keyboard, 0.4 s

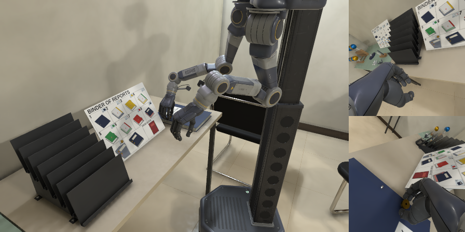R -35 694 1309, 0 100 0, -41 0 -91, 27, tips 15 25 124, 21 67 126, 4 69 125, -13 68 122, -28 70 109. L 31 498 795, 0 100 0, 99 0 17, 20, tips 15 -29 124, 21 -64 126, 4 -64 125, -12 -65 122, -28 -67 109. Base. Camera 739, 0 47 88, 100 1 0

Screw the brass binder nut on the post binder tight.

R> d1 e7 x23 thumb 0 2 -1 index 0 -3 -1 middle -1 0 0 ring 0 -6 0 little 0 -6 0 L> x1
